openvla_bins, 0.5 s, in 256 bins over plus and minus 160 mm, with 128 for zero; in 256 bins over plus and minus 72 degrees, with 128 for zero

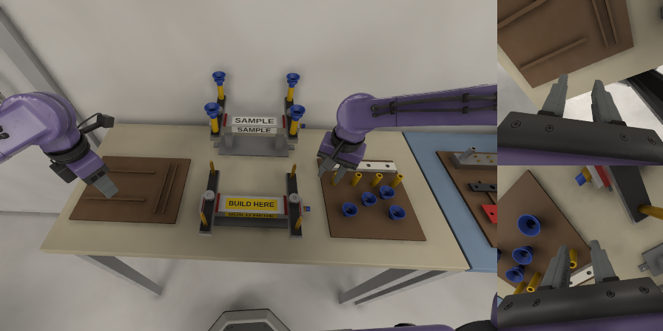R 219 23 632, -1 61 79, -89 -37 28, 33. L -337 48 546, 0 61 80, 80 47 -36, 38. Base. Camera 1465, 0 -61 -79

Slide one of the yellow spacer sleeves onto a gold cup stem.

151 118 141 128 109 103 83 128 128 128 128 128 128 102 128 128 128
